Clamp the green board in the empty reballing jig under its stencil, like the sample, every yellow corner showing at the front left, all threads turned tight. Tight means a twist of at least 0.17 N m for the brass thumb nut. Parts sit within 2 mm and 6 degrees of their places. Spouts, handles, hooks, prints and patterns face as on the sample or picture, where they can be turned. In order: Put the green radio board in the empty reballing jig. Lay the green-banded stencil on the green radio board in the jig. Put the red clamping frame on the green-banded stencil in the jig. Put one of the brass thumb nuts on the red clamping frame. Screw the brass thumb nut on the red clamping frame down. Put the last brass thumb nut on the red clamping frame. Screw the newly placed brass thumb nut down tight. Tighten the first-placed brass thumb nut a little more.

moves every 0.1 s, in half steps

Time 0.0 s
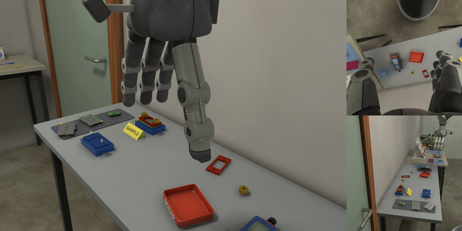C524 R503537335500600500456500590153t500408676i530590678m500590678r470590678e415425321

hold
Ri500503499r500503499
Ri500513494r500513494
Ri500520490r500520490
Ri500527483r500527483
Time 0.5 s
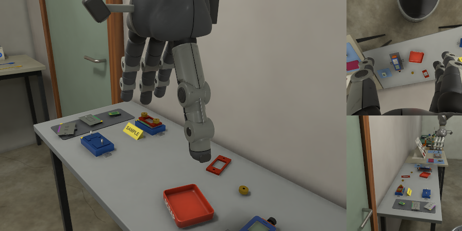C524 R503537335500600500456500590153t500408676i530602673m500590678r470602673e415425321

Ri500521485r500521485
Ri500514489r500514489
Ri500507494r500507494
hold
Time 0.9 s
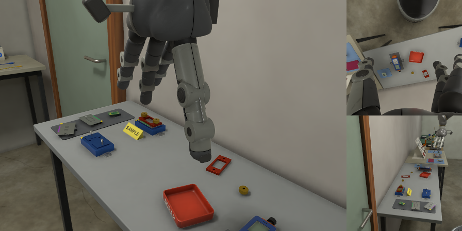C524 R503537335500600500456500590153t500407676i530624658m500590678r470624658e415425321

Rt500501500m500499500
R496504513t500509500m500491500
R488510533t500512500m500488500
R480518553t500511499m500489499
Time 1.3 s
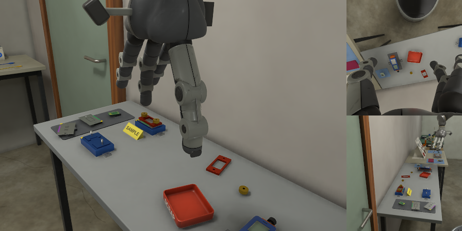C524 R501539340500600500456500590139t500417676i530624657m500579679r470624657e415425322

R473522566t500509499m500490499
R472524573t500507500m500489500
R472524576t500507500m500488500
R472524576t500507500m500488500
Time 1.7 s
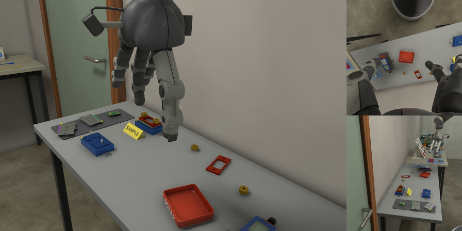C524 R495544356500600500456500590117t500426676i530624657m500566678r470624657e415425325

R472526576t500507500m500488500
R472526573t500508500m500488500
R473524574500502500500t500508500m500488500
R473524574t500509500m500488497
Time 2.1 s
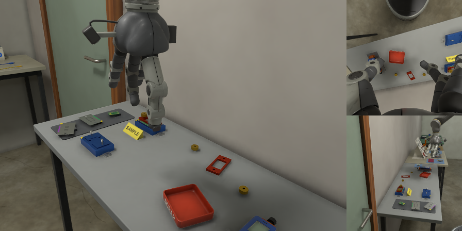C524 R490549371500600499456501590097t500433676i530624657m500553678r470624657e418426330

R472524576t500509500m500488492
R471524574t500510500m500487486
R472524573t500510499m500488485
R473526574t500510499m500489490
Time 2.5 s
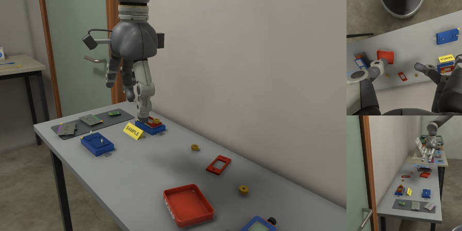C524 R483556389500600499457501590065t500445676i530624657m500534662r470624657e421429337

R473526574t500510497m500491496
R471524574t500512490m500497499
R471524574503502500500t500512486m500497500
R473524574t500512485m500498500
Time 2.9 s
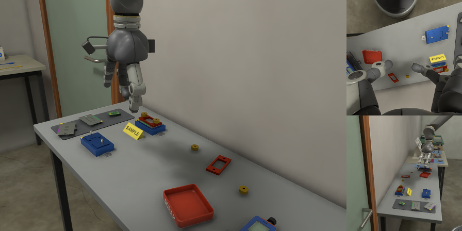C524 R477561404500600500457500590047t500459668i530624657m500528660r470624657e425433345

R473526574t500510490
R471526574t500508496
R471524574t500506499
R473524574t500498504i500498502m500492497r500498502
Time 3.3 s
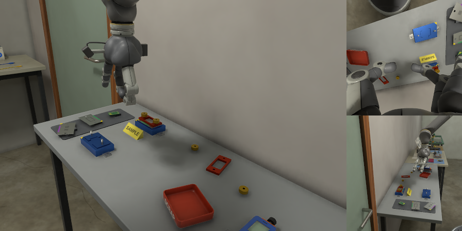C524 R470567423500600500458500591033t500470657i530624657m500526660r470624657e428438355

R473524574t500502501i500501500m500499500r500501500
R472526573m500501501
R472526573500502500500
R473524574t500502499
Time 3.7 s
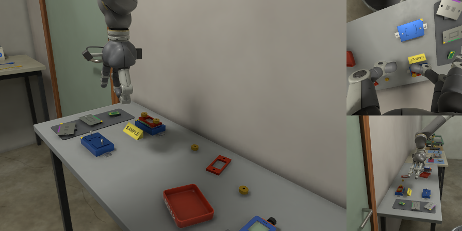C524 R464573439500600499458501591031t500471658i530624658m500525660r470624658e430445366

R472524576m500501500
R471524574
R472524573
R472524573
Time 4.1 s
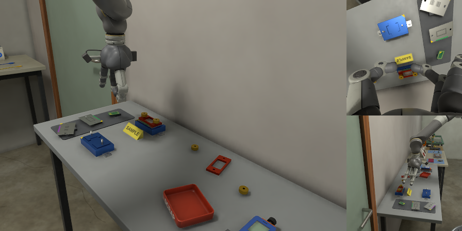C524 R458578456500600499459501591031t500471658i530624658m500526660r470624658e429454378

R473526574
R473526574
R473526574
R472524573
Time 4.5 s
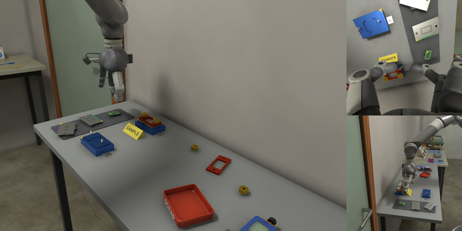C524 R452583471499600499459501591031t500471658i530624658m500526660r470624658e427465390

R472524573501502499500
R472526573
R472532573
R477542564
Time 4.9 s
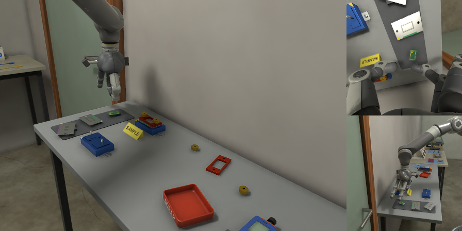C524 R446589487500600499459501591031t500471658i530624658m500526660r470624658e423480401

R481556551
R488560533
R495552514
R500534503
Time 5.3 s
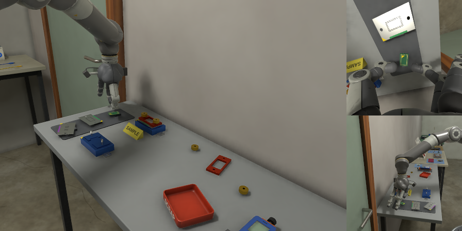C524 R443602495500600499459501591031t500471658i530624658m500526660r470624658e420494408

hold
hold
hold
R500502500
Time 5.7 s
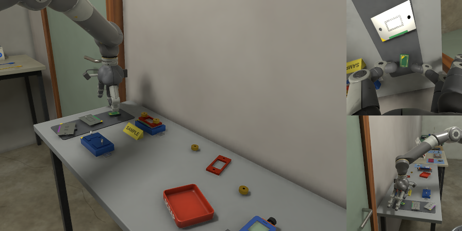C524 R443603495500600499459501591031t500471658i530624658m500526660r470624658e420495408

R503516503
R504530504
R503534503
R501526501
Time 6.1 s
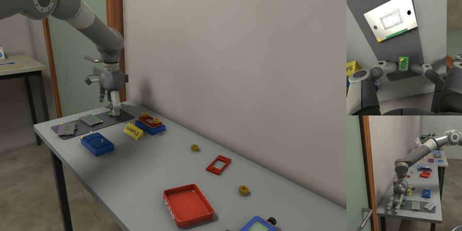C524 R444609496500600499459501591031t500471658i530624658m500526660r470624658e420500409

R500512500
hold
hold
hold
R501500499t500505500i500501499m500495500r500501499
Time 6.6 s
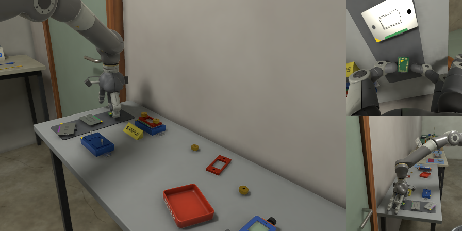C524 R444610496500600500459500591031t500471658i530624658m500526660r470624658e420501409

hold
R500500500m500495500
Rt500503500m500495500
Rt500503500m500495500
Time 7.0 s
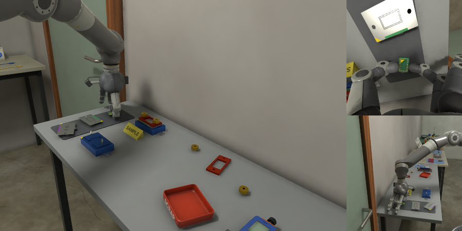C524 R444610496500600500459500591021t500476658i530623658m500520660r470623658e420501409

Rt500503500m500495500
Rt500500499m500498499
Rt500501498i500499500m500495497r500499500
Rt500503497i500495504m500493496r500495504
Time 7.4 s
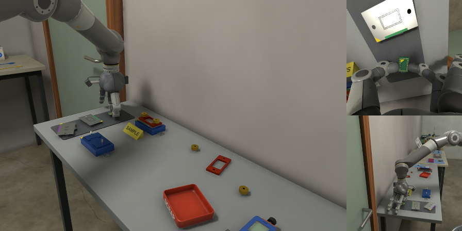C524 R444610496500600500459500591019t500476658i530622659m500518660r470622659e420501409

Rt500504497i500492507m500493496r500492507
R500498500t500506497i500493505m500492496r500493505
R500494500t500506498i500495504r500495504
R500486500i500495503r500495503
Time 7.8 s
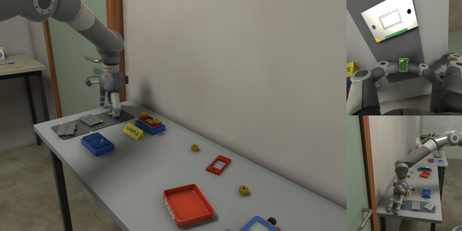C524 R444610496500600500459500591019t500476658i530612667m500518660r470612667e420501409

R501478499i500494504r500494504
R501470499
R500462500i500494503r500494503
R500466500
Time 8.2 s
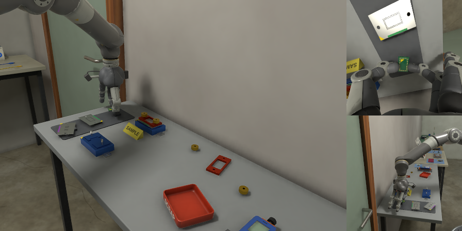C524 R444605496500600500459500591019t500476658i530606671m500518660r470606671e420496408

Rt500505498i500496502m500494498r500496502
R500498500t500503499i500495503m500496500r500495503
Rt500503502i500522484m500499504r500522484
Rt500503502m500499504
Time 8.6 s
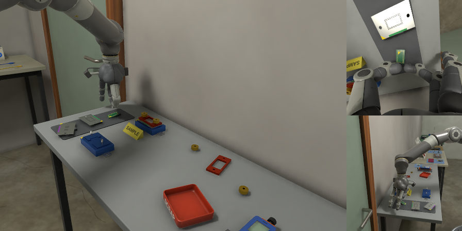C524 R444602496500600500459500591003t500483656i530605672m500509658r470605672e420495408

Rt500504501m500498502
Rt500501500m500504500
R500486500t500491500m500514500
R500466497500498500500t500487500m500517500
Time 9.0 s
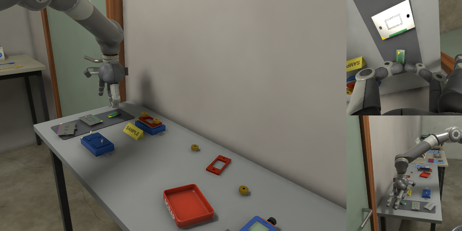C524 R444601496500600499459500591007t500483658i530624657m500513660r470624657e420495408

R500462492500496500500t500488500
R498474482500496500500
R500498483500496500500
R500522492m500501500
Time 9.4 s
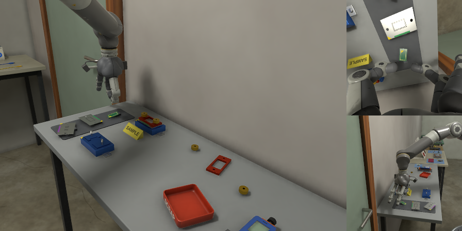C524 R444595493500600500456500590030t500472657i530624657m500525660r470624657e421488405

R500528497
hold
hold
hold
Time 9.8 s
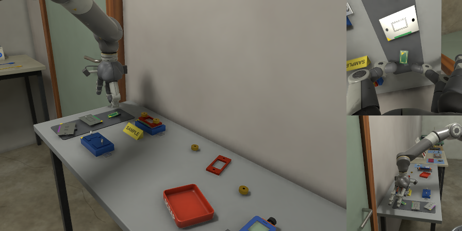C524 R443599493500600500456500590032t500471658i530624657m500526660r470624657e421489406

R499512499511500488500t500499500m500502500
R496522496524500475500e495436479
R489526492529500472500e477434484
R487532493529500472500
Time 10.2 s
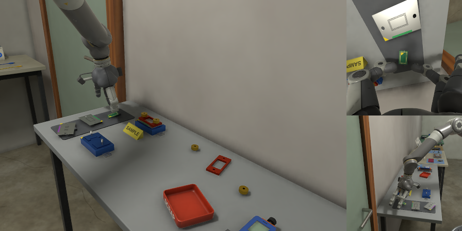C524 R443603492514598513456494590034t500471657i530624657m500528660r470624657e419480403

R490536496522500477500
R494532497
R500526497
R501520499
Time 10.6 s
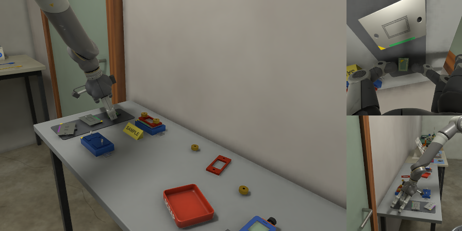C524 R442610492524594523456490589034t500471658i530624657m500528660r470624657e412478405

R499512501
hold
hold
hold
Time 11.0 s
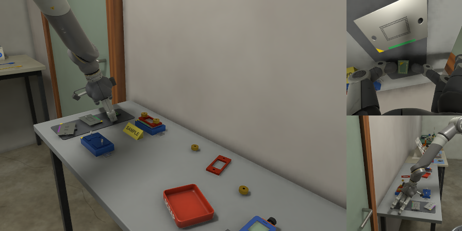C524 R442611492524594523455490589034t500471658i530624657m500528660r470624657e411479406

hold
Rt500505500m500496500
R500500497m500495500
Rt500505500m500495500
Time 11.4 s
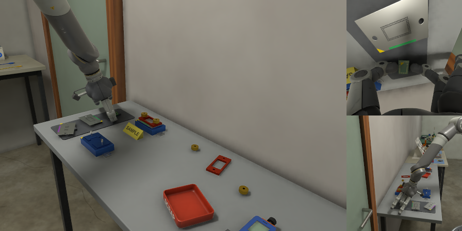C524 R442612492524594523455490589027t500474658i530624657m500524660r470624657e411479406

Rt500503500m500495500
Rt500502500m500495500
Rt500502500m500495500
Rt500503500m500495500
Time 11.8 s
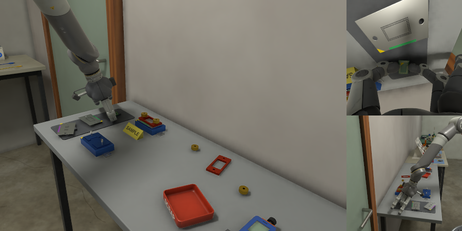C524 R442611492524594523455490589020t500476658i530624657m500519661r470624657e411479406

Rt500499499m500499499
Rt500501499i500498502m500496498r500498502
Rt500502498i500495505m500495497r500495505
Rt500504499i500493506m500495498r500493506
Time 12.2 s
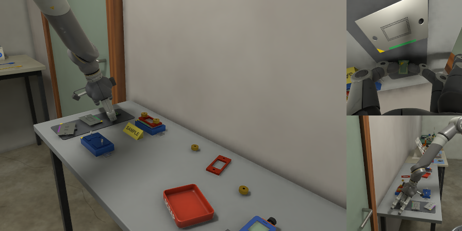C524 R442611492524594523455490589019t500476657i530622660m500518660r470622660e411479406

Ri500492506m500494498r500492506
Ri500492506r500492506
Ri500492506r500492506
Ri500492505m500494497r500492505
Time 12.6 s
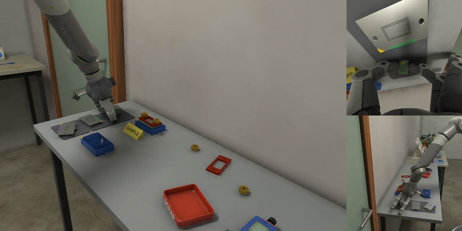C524 R442611492524594523455490589019t500477658i530612667m500518660r470612667e411479406

R500498500i500493504r500493504
R501492501i500495503r500495503
R503484503490500510500i500494503r500494503
R503474503481502520500
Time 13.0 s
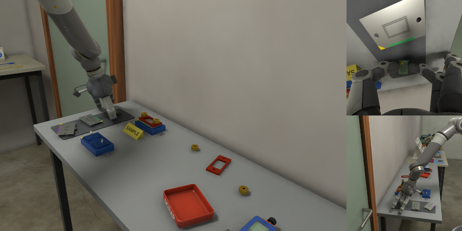C524 R442609492520596518456492589019t500477658i530603672m500518660r470603672e414479405

R509470503475504529500e547540498
R506468503472502532500e526556511
R499470504478500526500e512554517
R494484503489500514500e502530510
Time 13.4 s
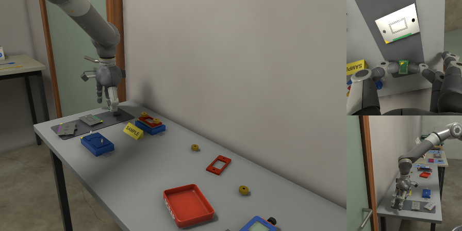C524 R442603493501600501458499591019t500477658i530601673m500518660r470601673e420489406

hold
hold
hold
R501480496500502500500
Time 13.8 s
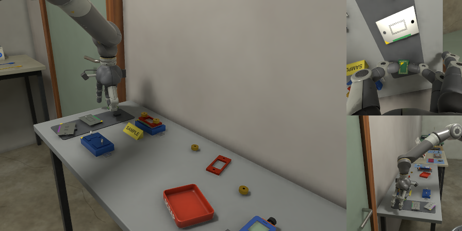C524 R442603492500600500458499591019t500477658i530601673m500518660r470601673e420490406

R501462487500506500500
R502458458500522500500
R501470426499540501500
R502482405500558500500
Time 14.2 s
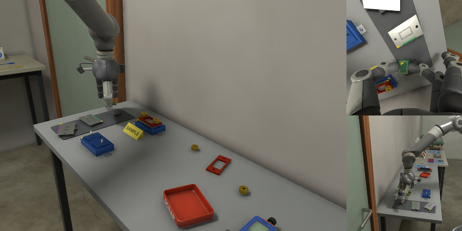C524 R442595481500600501480499598019t500477658i530601673m500518660r470601673e420476401

R503492392500572500500
R502498385499578501500
R502500385499582501500
R502502385499580501500
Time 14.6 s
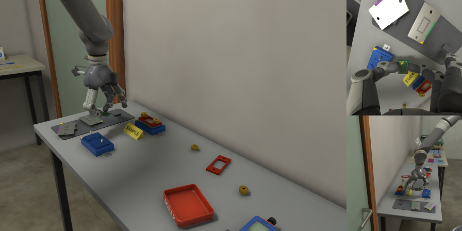C524 R443594459500600502532498595019t500477658i530601673m500518660r470601673e418458390

R500504390499572501500
R501520404497556500500
R501536426497540500500
R501542459497522500500
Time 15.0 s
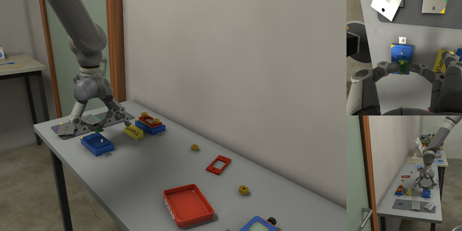C524 R443600437501600501572499569019t500477658i530601673m500518660r470601673e415451384

R500538486
R498524496500500500500
hold
hold
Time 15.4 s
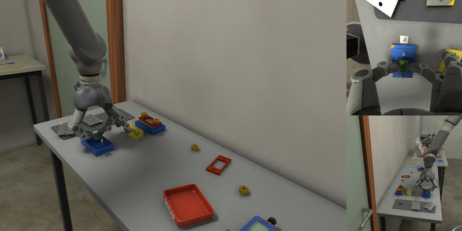C524 R443604436501600501573499569019t500477658i530601673m500518660r470601673e416453386

hold
R499508501
R499514501
R499514501
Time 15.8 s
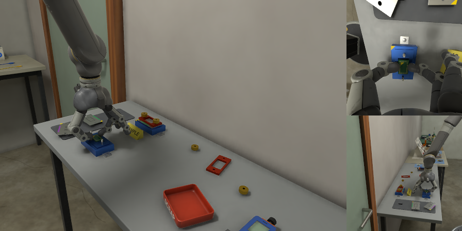C524 R443606436500600501573499569019t500477658i530601673m500518660r470601673e417454387

R500510500
R500508500
R500506500
Rt500503499i500501500m500495498r500501500
Ri500503498r500503498
Ri500504498r500504498
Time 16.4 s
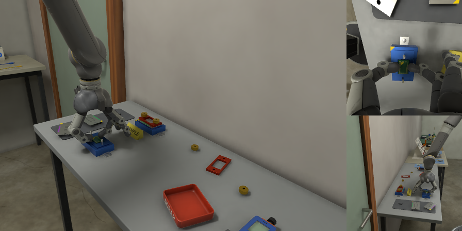C524 R443607436500600501573499569019t500477658i530603672m500518660r470603672e417455388

hold
Ri500503498r500503498
R500498500
R500490500
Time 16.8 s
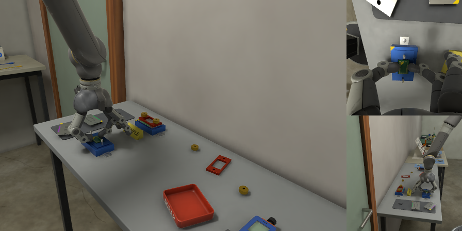C524 R443607436500600501573499569019t500477658i530606670m500518660r470606670e417455388

R500486500
R500484500
R500490500
hold
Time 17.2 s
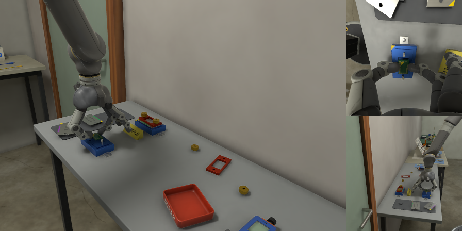C524 R443604436501600501573499569019t500477658i530607670m500518660r470607670e416453387

hold
R501506499
R501514499
R500514500
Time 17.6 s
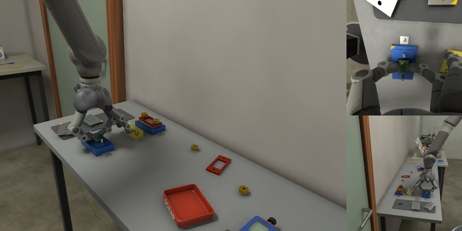C524 R443606436501600501573499569019t500477658i530607670m500518660r470607670e417454387

R500508500
R500506500
R500506500
hold
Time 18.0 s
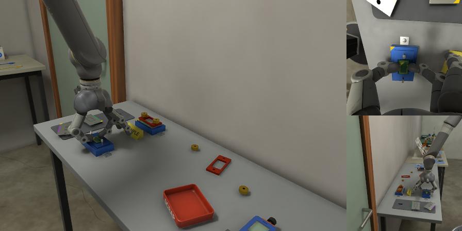C524 R443607436500600501573499569019t500477658i530607670m500519661r470607670e417455388

hold
R500500500
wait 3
Rt500501499i500501500m500497498r500501500
Rt500501500i500501500m500499500r500501500
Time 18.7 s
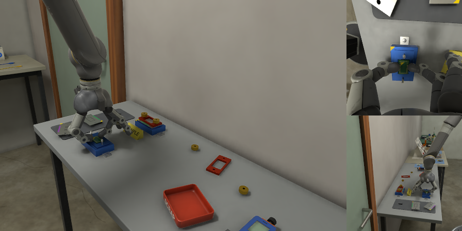C524 R443607436500600501573499569019t500477658i530608669m500519661r470608669e417455388

Rt500499500i500499500m500501500r500499500
Rt500497500i500499500m500503500r500499500
Rt500495500m500505500
Rt500495500m500505500
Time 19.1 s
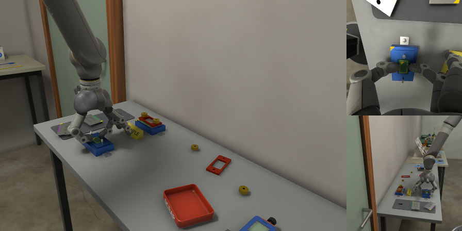C524 R443607436500600501573499569025t500474657i530607669m500522661r470607669e417455388

Rt500495500m500504500
Rm500503500
Rt500497501
Rt500499501
hold
R500496500
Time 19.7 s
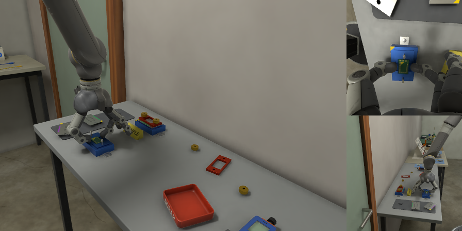C524 R443607436500600501573499569032t500471657i530607669m500525661r470607669e417455388

R500490500
R500478500t500502500
R500466500i500508495r500508495
R500456500i500510493r500510493
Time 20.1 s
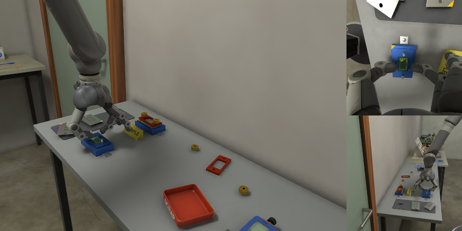C524 R443603436501600501573499569031t500471658i530608668m500525661r470608668e416452386

R500454500499502501500i500511493r500511493
R500456500i500508494r500508494
R501466499i500507495r500507495
R501482499i500506496r500505496
